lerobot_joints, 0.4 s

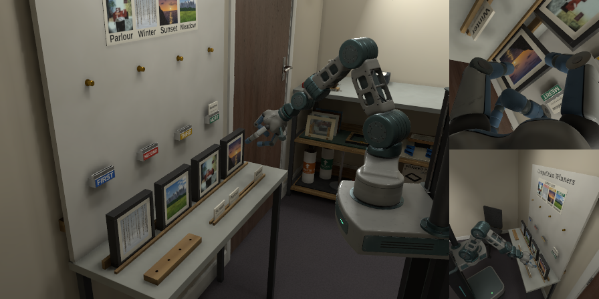R joints 107 -60 25 118 -17 -8 -19, 433 -473 201, 67 -30 -68, 62 -27 73, 0, tips 0 -37 158, 60 0 158, 0 -24 98, -60 0 158. Torso joints 589. Camera 447 1151 809, 6 -92 -38, -100 -7 1
{"j1.pos": 107.1, "j2.pos": -59.9, "j3.pos": 24.8, "j4.pos": 118.5, "j5.pos": -16.7, "j6.pos": -7.8, "j7.pos": -18.7, "grip.pos": 0, "thumb_x.pos": 0.0, "thumb_y.pos": -36.9, "thumb_z.pos": 157.7, "index_x.pos": 60.0, "index_y.pos": 0.0, "index_z.pos": 157.6, "middle_x.pos": 0.0, "middle_y.pos": -23.7, "middle_z.pos": 98.4, "ring_x.pos": -60.1, "ring_y.pos": 0.0, "ring_z.pos": 157.6, "t1.pos": 589.3}

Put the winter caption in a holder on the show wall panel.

{"j1.pos": 109.0, "j2.pos": -60.0, "j3.pos": 38.0, "j4.pos": 122.6, "j5.pos": -19.6, "j6.pos": -23.6, "j7.pos": -25.9, "grip.pos": 0, "thumb_x.pos": 0.0, "thumb_y.pos": -37.3, "thumb_z.pos": 157.3, "index_x.pos": 60.9, "index_y.pos": 0.0, "index_z.pos": 158.3, "middle_x.pos": 0.0, "middle_y.pos": -23.5, "middle_z.pos": 99.1, "ring_x.pos": -60.0, "ring_y.pos": 0.0, "ring_z.pos": 157.7, "t1.pos": 589.3}
